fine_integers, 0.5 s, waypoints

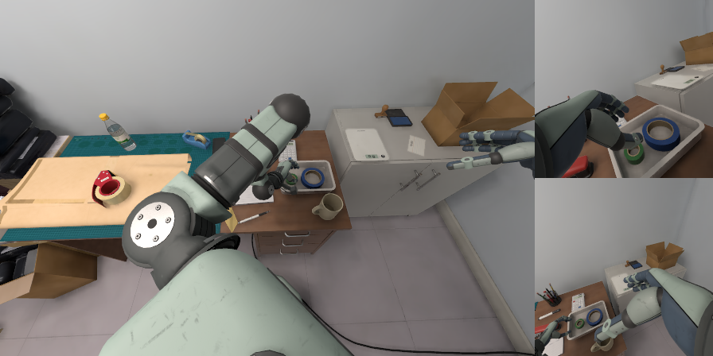R 501 -52 540, -5 75 -66, 100 -2 -9, 81, tips 13 -10 103, 18 89 104, 3 90 105, -11 90 102. L 492 254 169, 57 -31 -76, -75 -58 -33, 40, tips 13 -14 105, 18 -66 105, 4 -67 105, -10 -67 102. Camera 106 46 798, 39 37 -84, 68 -73 0
50112,-5162,54000,-17399,-16445,-6979,8060,1252,-1033,10330,1776,8897,10428,330,8961,10529,-1056,8988,10218,49244,25372,16905,-25594,14404,-10874,4024,1262,-1373,10450,1754,-6606,10508,359,-6709,10529,-1029,-6704,10213

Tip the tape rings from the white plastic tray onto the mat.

50114,-5064,54005,-17399,-16463,-6976,8060,1251,-1032,10330,1776,8897,10428,329,8961,10529,-1056,8988,10219,53273,20469,10210,-22553,14964,-11571,3971,1269,-1339,10440,1754,-6568,10513,357,-6539,10481,-1032,-6645,10210
